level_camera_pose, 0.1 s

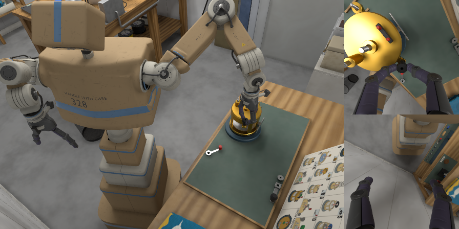R -483 714 543, 0 100 0, 99 0 -16, 126, tips 0 -74 146, 0 74 147. L 243 830 707, 0 100 0, 36 0 -93, 18, tips 0 18 145, 0 -16 146. Base. Camera 999, -6 74 67, 100 8 0
R379678386500600500599500484126t500500500i500500500 L561707427500600500536500407018t500500500i500500500 B500500500

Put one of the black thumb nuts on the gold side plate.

L561708427500600500485500401003t500480491i500529486
